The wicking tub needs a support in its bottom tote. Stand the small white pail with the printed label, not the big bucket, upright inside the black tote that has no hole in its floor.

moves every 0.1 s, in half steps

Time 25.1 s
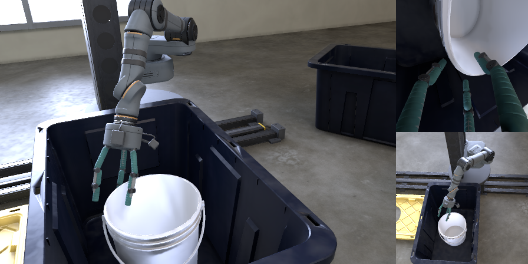C527 R443636425485584449588488454087e465529497

R513412537502500500540
R511404539502500500536
R511404537
R513402537502500498500
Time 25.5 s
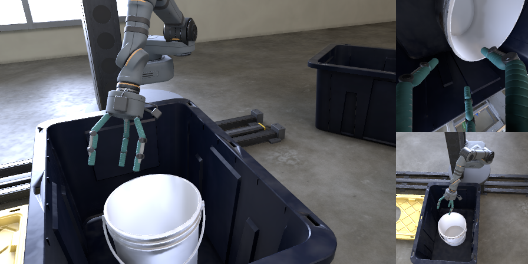C527 R445618432485584448588488454119e468510505

R511402537504500498500
R511404535
R511404535
R511404535504500498500
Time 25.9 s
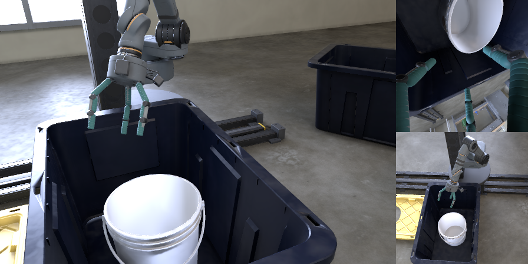C527 R448594441485585450588488454128e469490515

R511406535
R511416531
R508430525
R505460512
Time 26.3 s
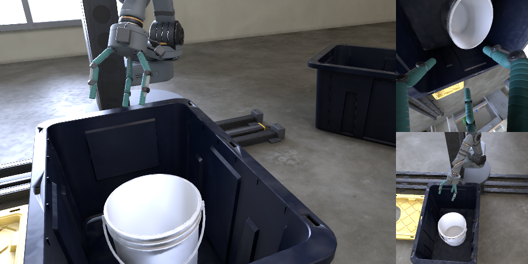C527 R450577447485586450588488454128e471483531

hold
hold
R500500500
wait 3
R498500500
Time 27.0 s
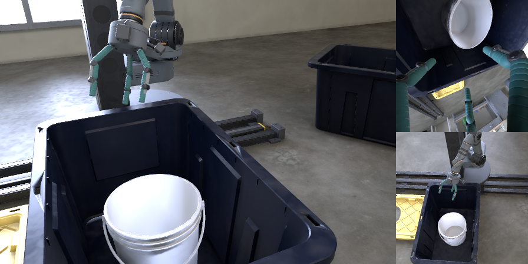C527 R450577447485586451588488454128e471483532

hold
hold
hold
hold
